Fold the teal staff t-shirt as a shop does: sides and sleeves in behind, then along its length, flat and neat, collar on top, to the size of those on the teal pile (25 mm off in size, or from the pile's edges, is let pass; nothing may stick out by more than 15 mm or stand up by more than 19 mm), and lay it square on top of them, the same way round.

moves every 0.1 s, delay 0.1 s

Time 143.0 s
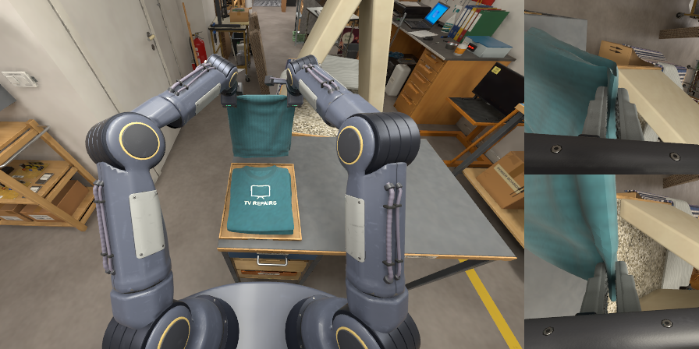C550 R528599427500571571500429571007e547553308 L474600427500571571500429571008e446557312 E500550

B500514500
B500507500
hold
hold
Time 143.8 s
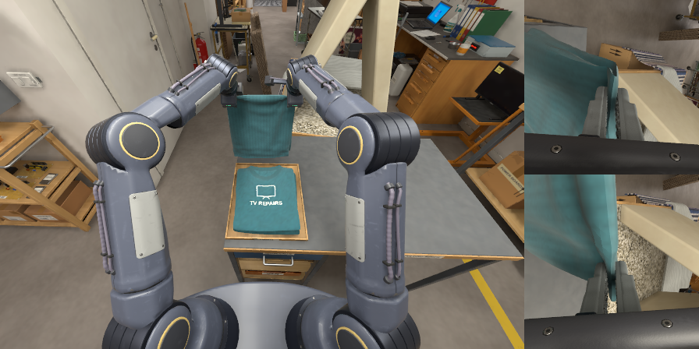C550 R528599427500571571500429571007e545553308 L474600427500571571500429571008e444557312 E500550

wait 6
R501500500 L501500500
R501501501 L502500501
R502501502 L502501502
R502501502 L502501502
R502502503 L502502503
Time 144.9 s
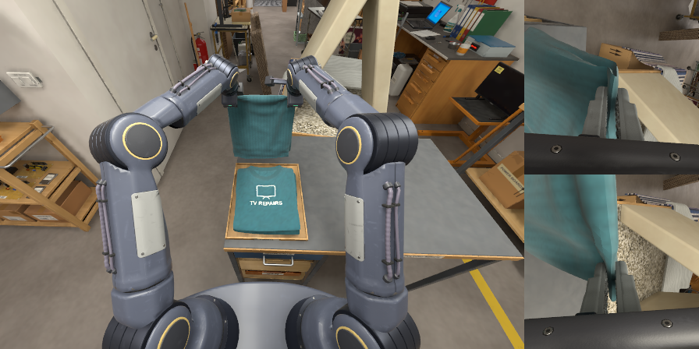C550 R529600428500571571500429571007e545554309 L474600427500571571500429571008e445558313 E500550

R502503504 L502502503
R503504504 L502503504
R503504504 L503504505
R503504504 L503505504
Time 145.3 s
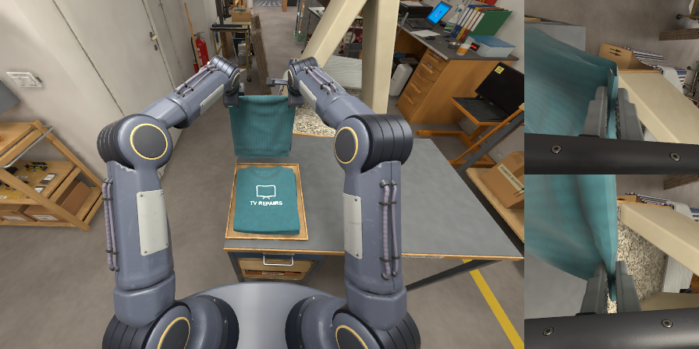C550 R530602430500571571500429571007e545556311 L475602430500571571500429571008e446560315 E500550

R503506504 L503506504
R503508503 L504507503
R504509502 L504509502
R504510500 L504510500
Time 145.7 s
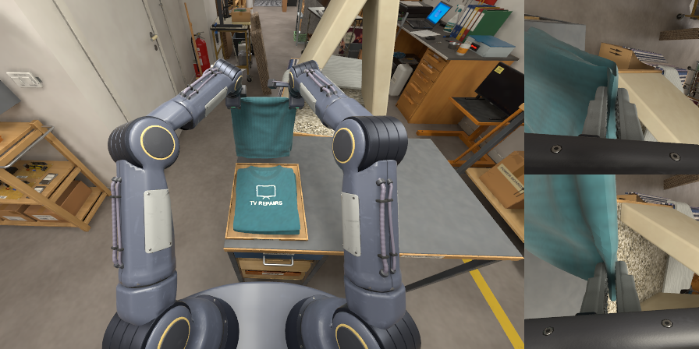C550 R531605432500571571500429571007e546558313 L476605432500571571500429571008e448562317 E500550

R504511499 L504511499
R503512498 L504512498
R503513498 L503513497
R502513495 L501513495
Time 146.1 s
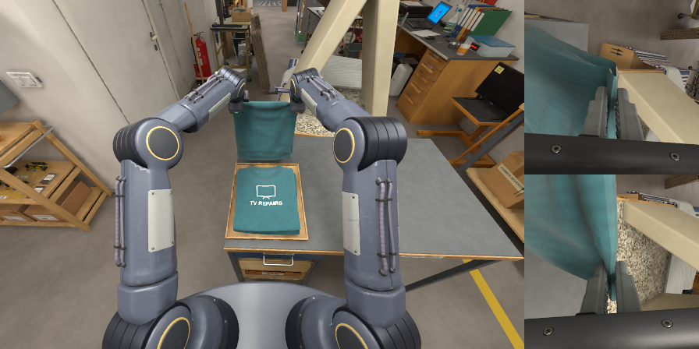C550 R532610432500571571500429571007e546559314 L478610432500571571500429571008e448563318 E500550

R501512491 L500512491
R500508487 L500509487
R500506484 L500507484
R500506483 L500506483
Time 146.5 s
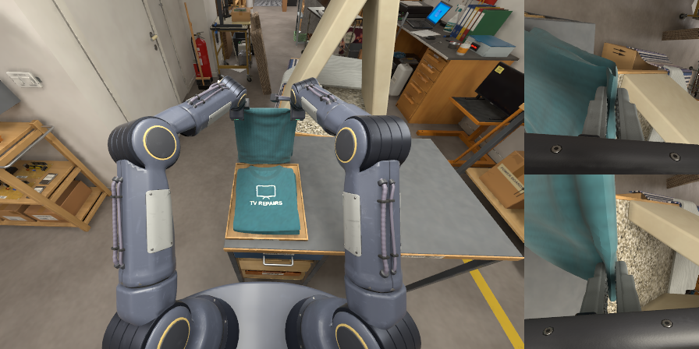C550 R533616429500571571500429571007e547557312 L478616429500571571500429571008e448561316 E500550

R500506483 L501506483
R500507484 L500506484
R500507484 L500507484
R500507484 L500507484
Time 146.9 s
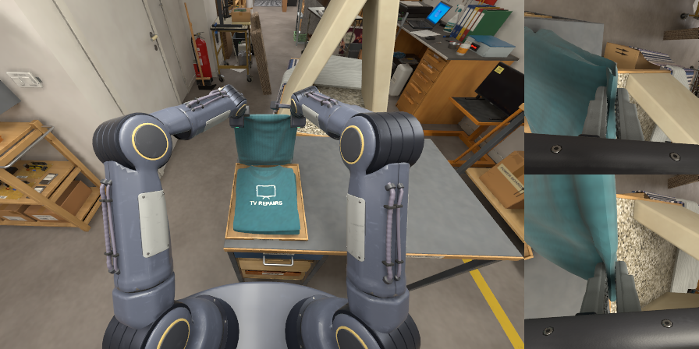C550 R533619423500570571500429570007e546552307 L478619423500571571500429571008e447557312 E500550

R500506484 L500507483
R500506484 L500506484
R500507484 L500507484
R501507483 L500507484
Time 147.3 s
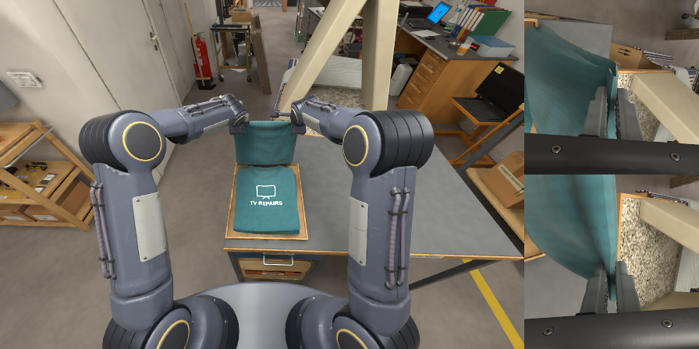C550 R533622417500570571500429570007e545549304 L478622416500571571500429571008e447553308 E500550

R500507483 L500507484
R500507484 L500507483
R500507484 L500507483
R501507484 L500507484
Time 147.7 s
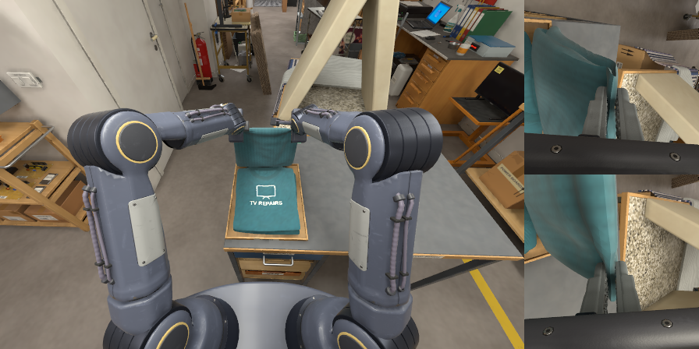C550 R533625410500571571500429571007e544547300 L478625410500571571500429571008e447550305 E500550

R500507484 L500507485
R500507485 L500507485
R500508485 L501508485
R500508485 L500508484
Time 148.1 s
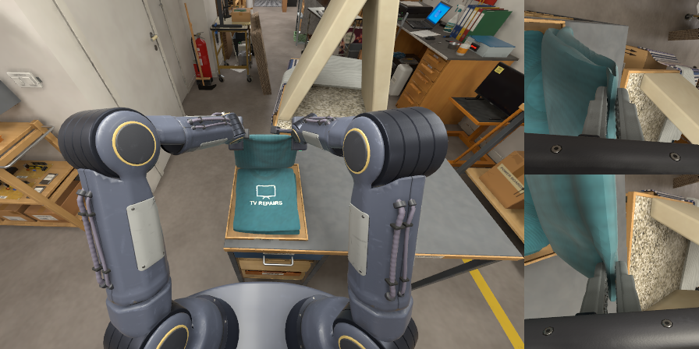C550 R533629404500571571500429571007e542545297 L478629404500571571500429571008e449547301 E500550

R501508484 L500509484
R500508485 L500508485
R500509486 L501509485
R500510485 L500509485
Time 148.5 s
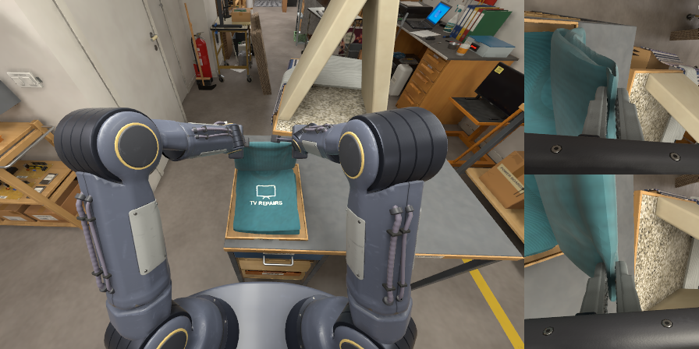C550 R533633398500570571500429570007e539543294 L479633398500571571500429571008e451545299 E500550

R500509485 L500509485
R501509485 L500509485
R500509485 L500510485e506499497
R500509486 L500510486e505499498
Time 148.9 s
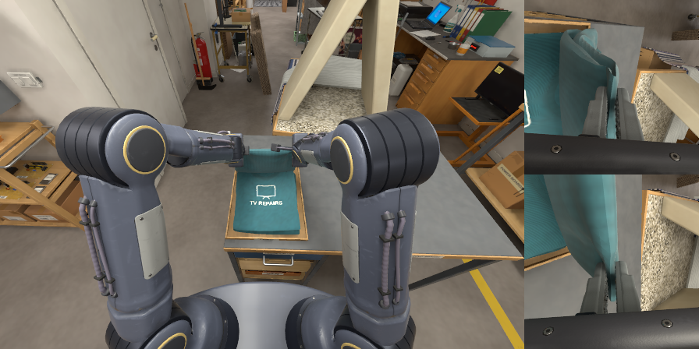C550 R533637392500570571500429570007e535543292 L479637392500571571500429571008e455544296 E500550

R500510486 L500510486e507499498
R500510486 L501509486e507499498
R501510485 L500510485e504500499
R500510486 L500510485e500500501
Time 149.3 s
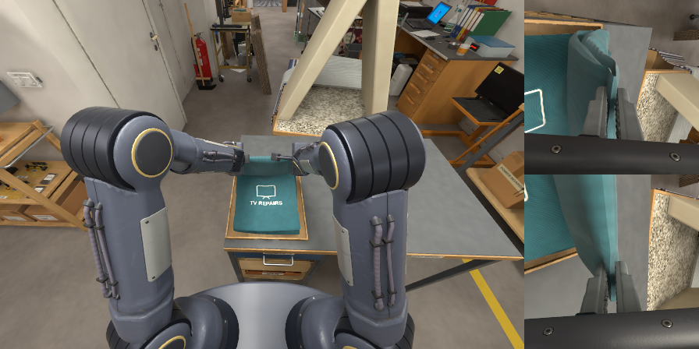C550 R533642386500570571500429570007e531543291 L479641386500571571500429571008e458543295 E500550

R500509486 L500510486e497501502
R500510486 L500510487e496502503
R500510486 L500510487e495502504
R500510487 L500510486e495502505
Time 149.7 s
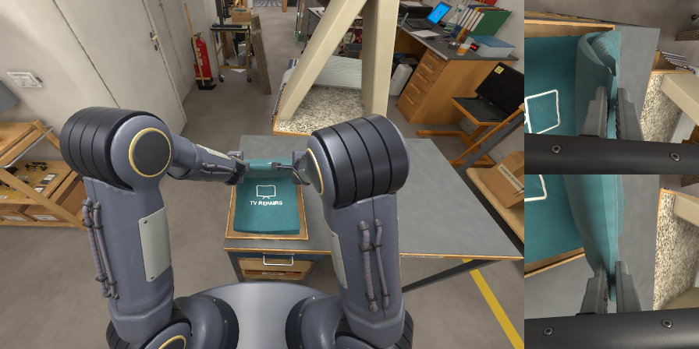C550 R533646381500570571500429570007e527544290 L479646381500571571500429571008e457543295 E500550

R500511487 L500511486e495503505
R501511487e488505501 L500511487e496503506
R501511487e488506501 L500511487e497504506
R500510487e488505501 L500511487e497504506
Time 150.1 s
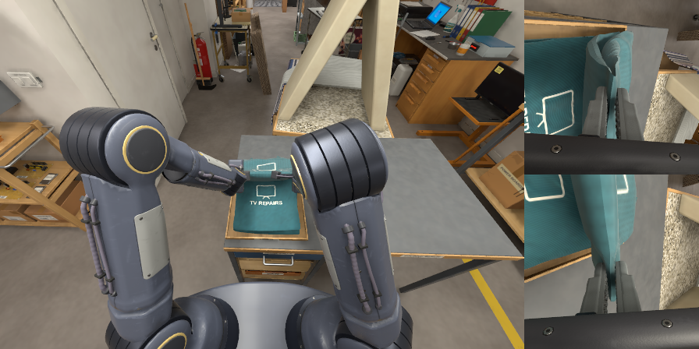C550 R533651376500571571500429571007e522546290 L479651375500571571500429571008e455544297 E500550

R500511486e489506502 L500511487e497504507
R500511487e489506502 L500511486e498504507
R500511487e489507503 L500511487e499505507
R500511487e490507503 L500511487e499505507
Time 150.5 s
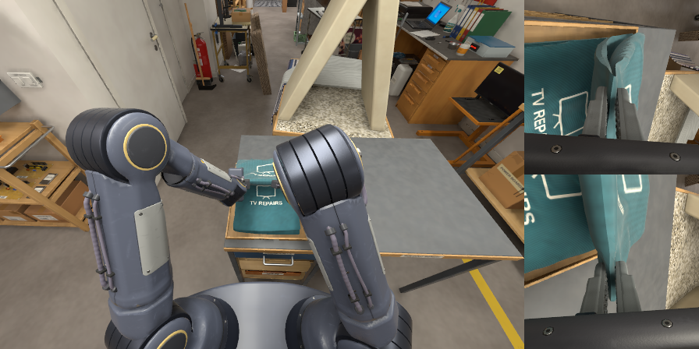C550 R533656370500571571500429571007e517548290 L479656370500571571500429571008e454546300 E500550

R501511487e490508503 L500511487e500505508
R500511487e489508503 L501511487e501506508
R500511487e489508503 L500511487e501506508
R500511487e490508504 L500510488e501506508
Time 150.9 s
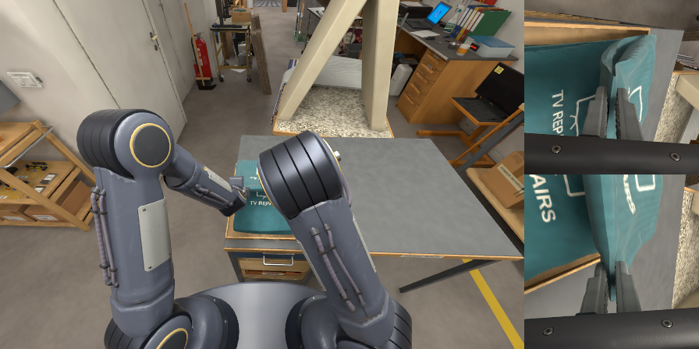C550 R533661365500570571500429570007e512552291 L479661365500571571500429571008e454548303 E500550

R501510488e491508504 L500510488e502506508
R501509489e491508503 L501510488e502507508
R501509489 L501509489e502507507
R500508490 L500508490e502506507
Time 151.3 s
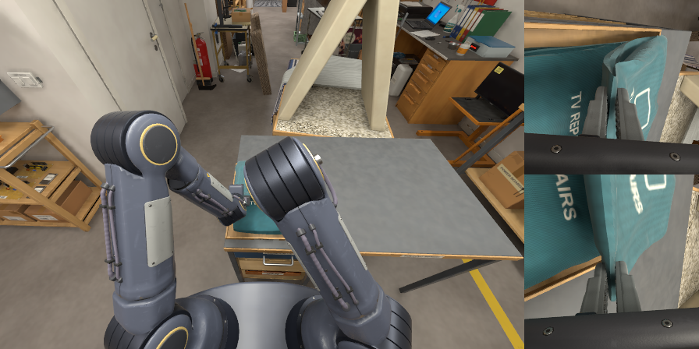C550 R533666360500571571500429571007e508555292 L479666360500571571500429571008e454551306 E500550

R500508490 L500508490e502506507
R500507491 L500507491e502506506
R501507492 L500507492e503506506
R501506492 L501506493e503505506
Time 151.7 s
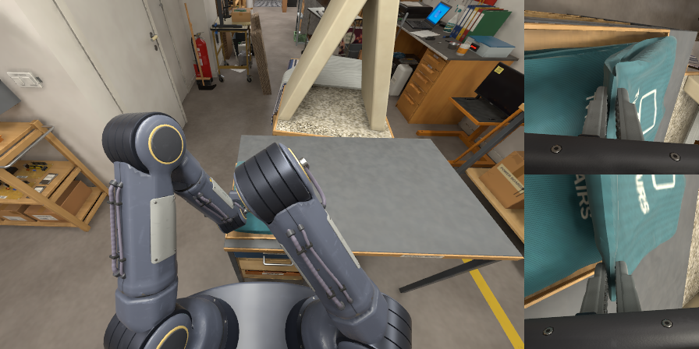C550 R533669357500570571500429570007e505559293 L479669357500571571500429571008e455554309 E500550

R500505493 L500505493e502505505
R500504494 L500505493e502504504
R500504494 L500504494e502504504
R501504494 L500503495e502504504
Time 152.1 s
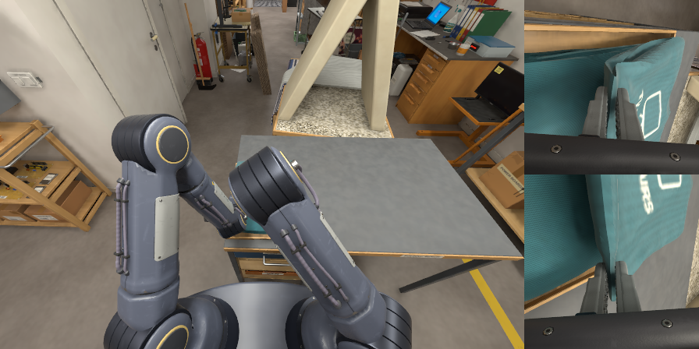C550 R533672354500570571500429570007e502561294 L479672354500571571500429571008e456556311 E500550

R500503495 L500503495e502503503
R500503496 L501503496
R500502497 L501502497
hold
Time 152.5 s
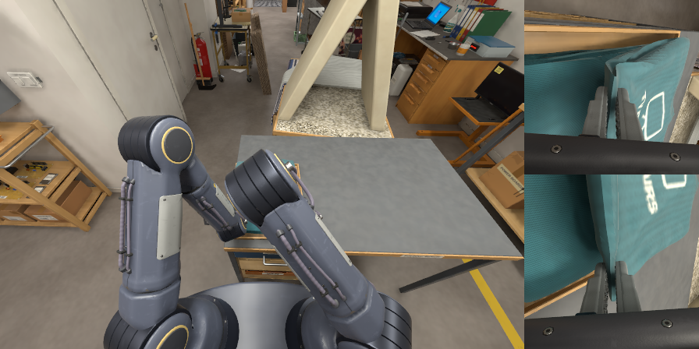C550 R533674352500571571500429571007e501563295 L479674352500571571500429571008e457557313 E500550

L500499498
hold
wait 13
R501500497 L500500498
R501501496 L500501497
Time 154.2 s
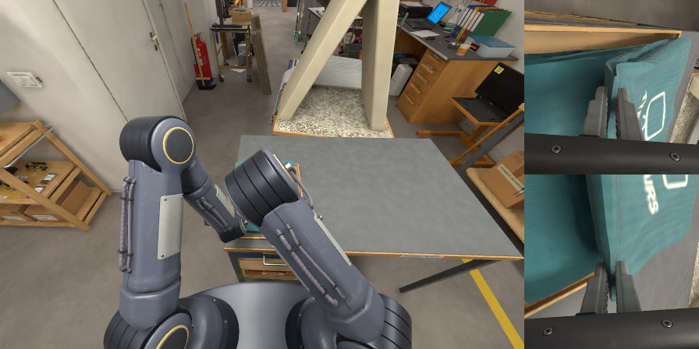C550 R533674352500571571500429571007e501563295 L479674352500571571500429571008e458557313 E500550

R500502496 L500502496
R500503495 L500503495
R500504494 L500504494
R500505493 L500505493
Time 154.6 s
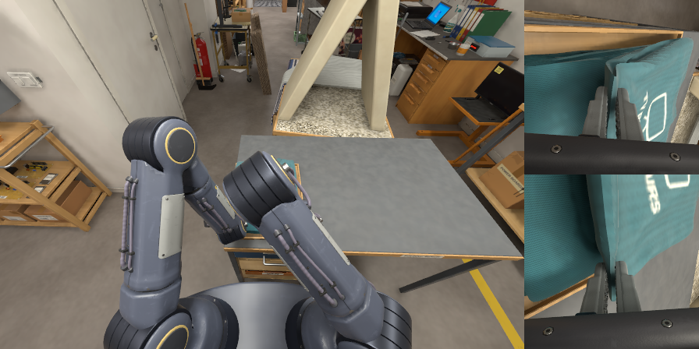C550 R533675351500570571500429570007e500564295 L479675351500571571500429571008e458559314 E500550

R500505492 L500505492
R500505492 L500504492
R500505493 L501505492
R501505493 L501505493
